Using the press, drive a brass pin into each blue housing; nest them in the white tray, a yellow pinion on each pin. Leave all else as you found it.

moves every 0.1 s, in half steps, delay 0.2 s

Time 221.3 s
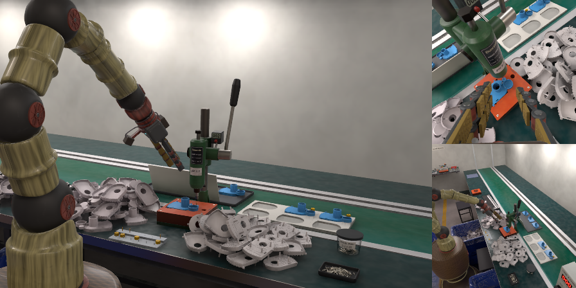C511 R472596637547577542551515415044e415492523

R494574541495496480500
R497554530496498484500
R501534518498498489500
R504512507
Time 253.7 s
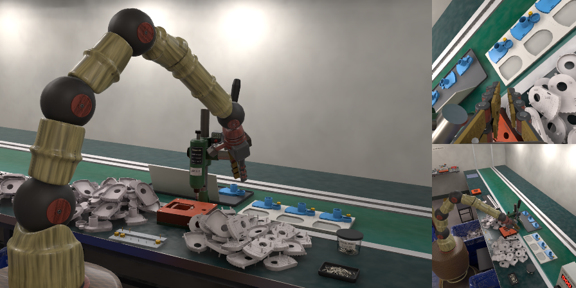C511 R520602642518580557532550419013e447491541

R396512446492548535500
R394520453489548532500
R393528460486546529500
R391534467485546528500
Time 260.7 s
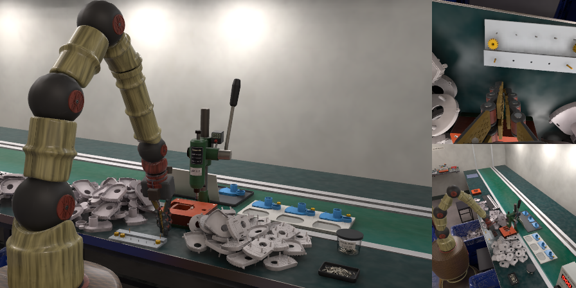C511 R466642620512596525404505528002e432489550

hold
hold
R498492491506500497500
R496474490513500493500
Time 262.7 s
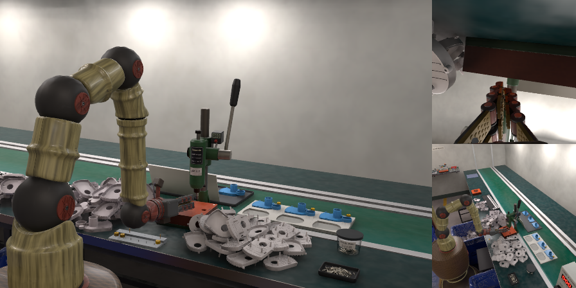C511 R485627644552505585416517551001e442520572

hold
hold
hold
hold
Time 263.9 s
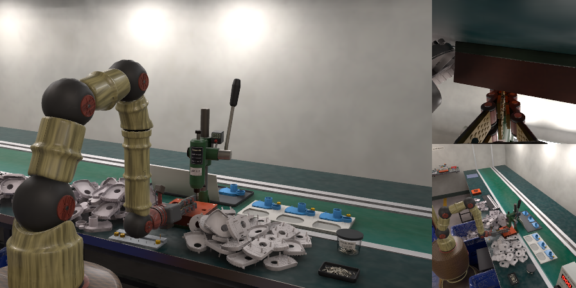C511 R486628646552503585416517551001e443523574

R508502509
R507500507
R504496507
R503496506
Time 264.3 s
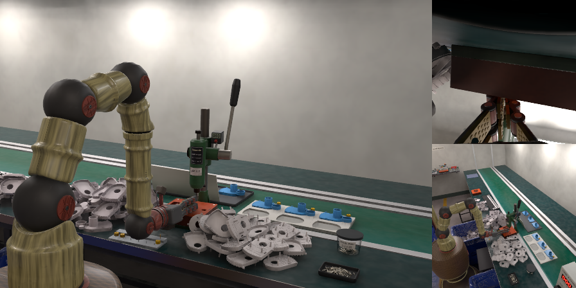C511 R487629647552502585416517551001e444525575

R501494501
R501492499
R500490497
R501490499
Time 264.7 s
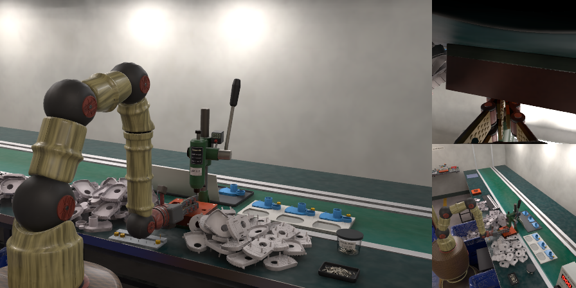C511 R487629648552502585416517551001e444525575

R500492497
R500492497500500500500
hold
R500494497
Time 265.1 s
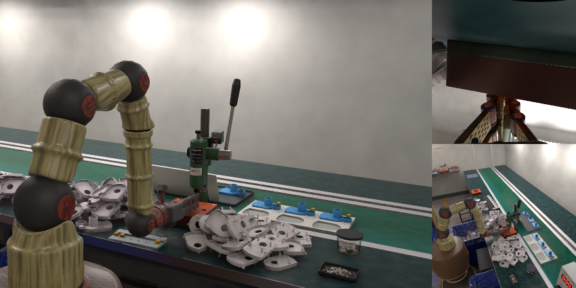C511 R487628648552503585416517551001e443524574

hold
hold
R500496497501500499510
R500496497501500499508
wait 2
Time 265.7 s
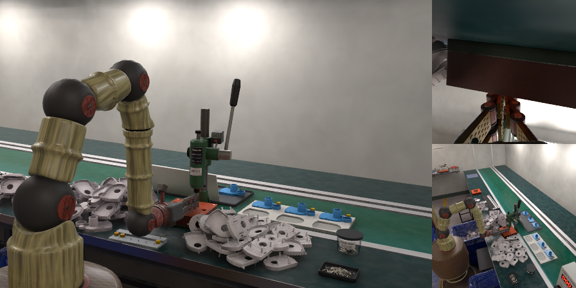C511 R487628648552502585416517551001e443524574

hold
hold
hold
hold
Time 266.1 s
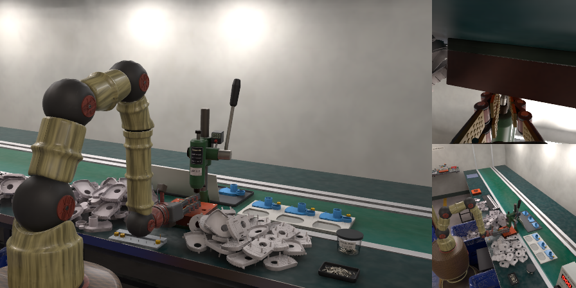C511 R487628648552502585416517551014e443524574

hold
hold
hold
hold
R502494496
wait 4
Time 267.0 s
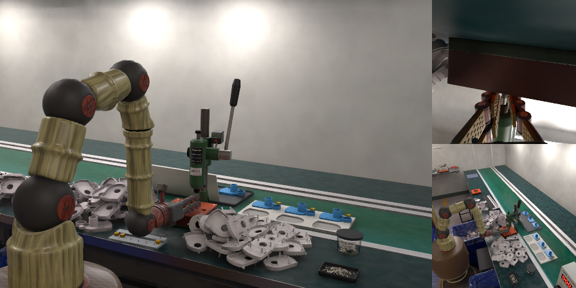C511 R487628648552502585416517551014e443523574

R489492483
R476482468497500503530
R452462468491498508500
R433440480482496513500
R421426497474494516500
R419424512470492517500
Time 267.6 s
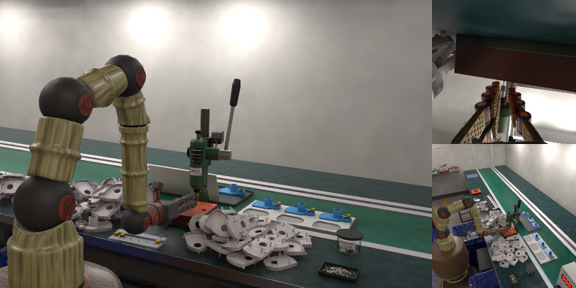C511 R481623644551507585415516550014e436512567

R436428543467490517500
R458434569465488518500
R488446593470488517500
R507460602475490517500
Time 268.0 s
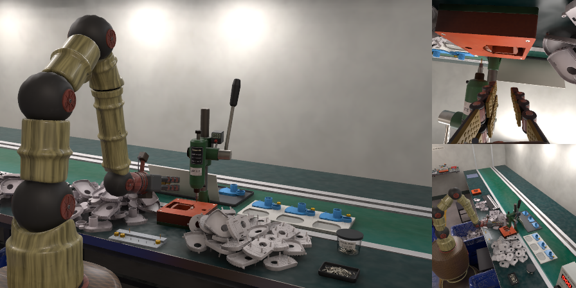C511 R466609649545531584411515542034e423491548

R520472607477492516500
R523472610478492515500
R524478609482492513500
R527486609484494512500
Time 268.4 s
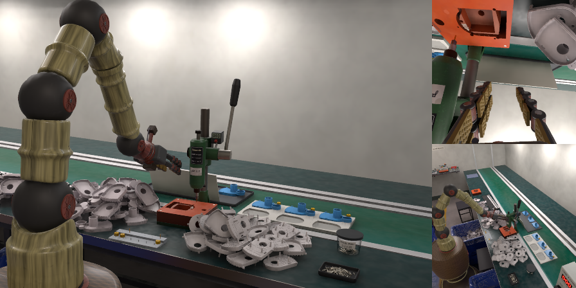C511 R467602670535550579407511534044e424489550

R531500607485496511500
R533508609488496511500
R531518599493498510500
R530520589495498507500
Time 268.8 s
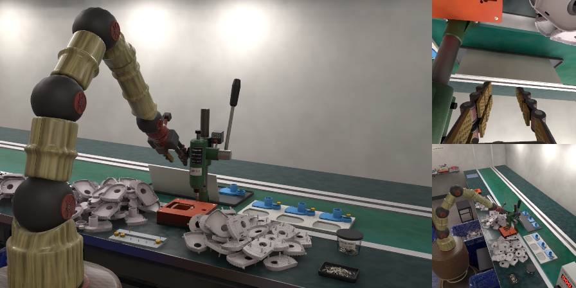C511 R473601693527562574404507529044e430496564

R529528585497500503500
R535538591500500503500
R537548596500502503500
R540552596500502503500
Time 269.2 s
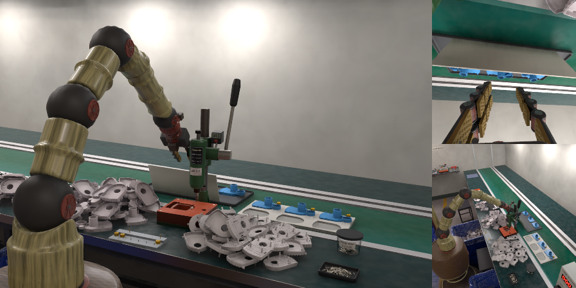C511 R480607714522567571404503527044e435507579

R537548591500502503500
R535544582503500503500
R530534568503500503500
R524526546
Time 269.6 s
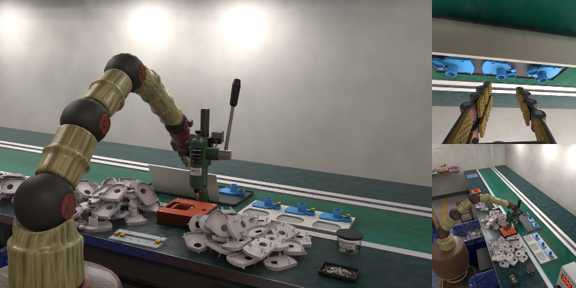C511 R486616732521568570404501528044e441526594

R515512525
R507504507
hold
hold
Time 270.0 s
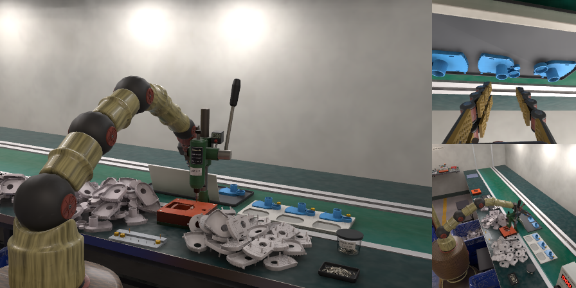C511 R490621741520568570404500528044e443536599

hold
hold
hold
R504510504
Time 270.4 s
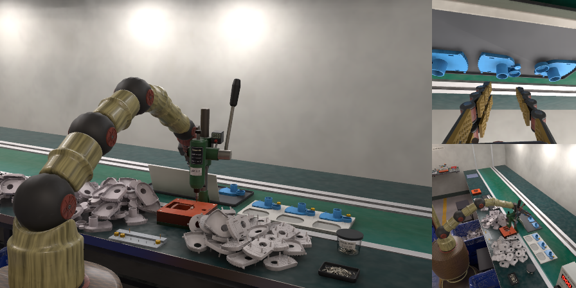C511 R490621741520568571404500528044e443536599

R507522513
R512538522
R513542526
R512540522
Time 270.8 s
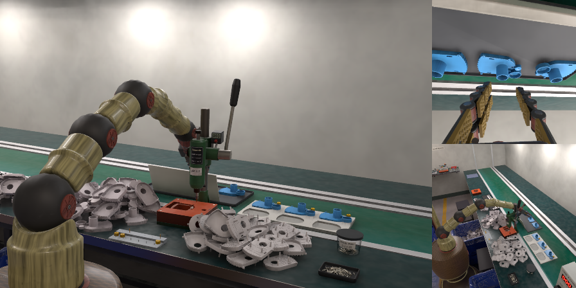C511 R491625743520568570404500528044e444542602

R508532517
R505520514
R504514510
R501506504
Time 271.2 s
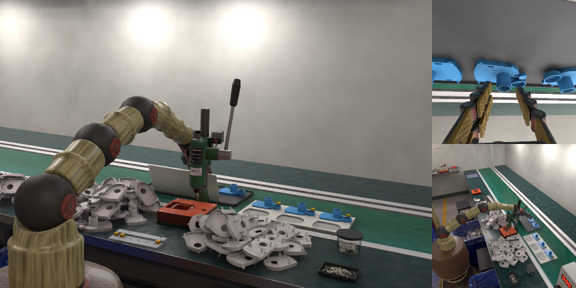C511 R493633748520568570404500528044e446552605

hold
hold
R500498494500500500472
hold
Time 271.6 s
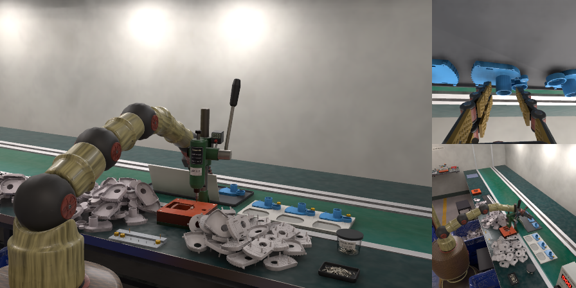C511 R494635750520568571404500528044e446554606

hold
R500494497
hold
hold
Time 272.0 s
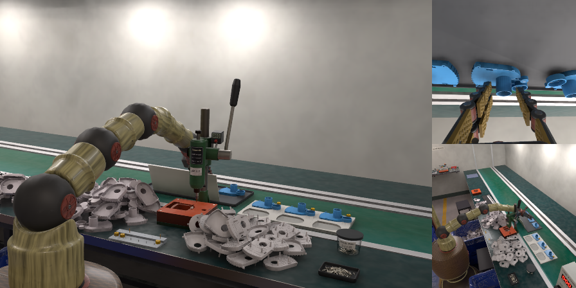C511 R494635749520568570404500528042e446555606

hold
hold
hold
hold
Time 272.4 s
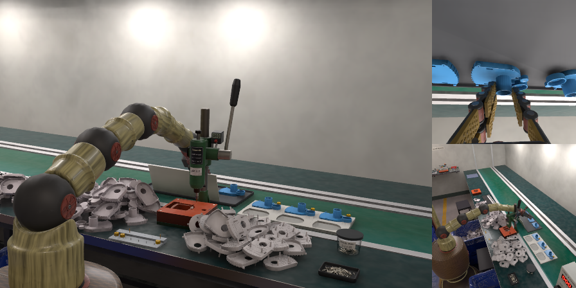C511 R494635750520568571404500528028e446555606

hold
hold
R500476494
R499452493
R491418481503500500500
